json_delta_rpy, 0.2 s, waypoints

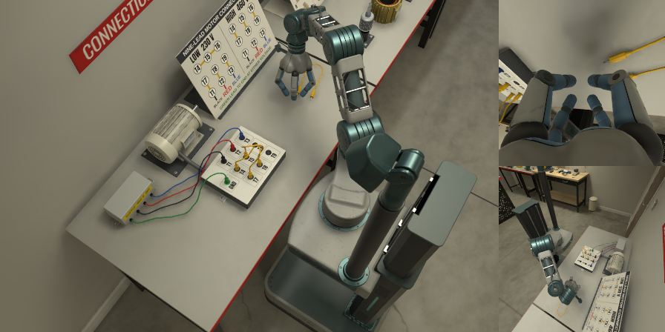R 424 -307 79, -21 36 -91, -89 -45 3, 36, tips 0 -27 158, 28 0 158, 0 28 157, -27 0 157. Base. Camera -76 613 1539, 29 -36 -89, -83 -55 -5

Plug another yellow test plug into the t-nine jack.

{"arm": {"position": {"x": 5.6, "y": -31.8, "z": -5.3}, "rotation": {"roll": -8.1, "pitch": 5.2, "yaw": -24.4}, "thumb": {"thumb_x": 0.0, "thumb_y": 0.5, "thumb_z": -0.5}, "index": {"index_x": -0.1, "index_y": 0.0, "index_z": 0.0}, "middle": {"middle_x": 0.0, "middle_y": -0.1, "middle_z": 0.0}, "ring": {"ring_x": 0.8, "ring_y": 0.0, "ring_z": -0.1}}, "base": {"forward": 0.1, "left": 0.0, "turn_left": 0.0}}
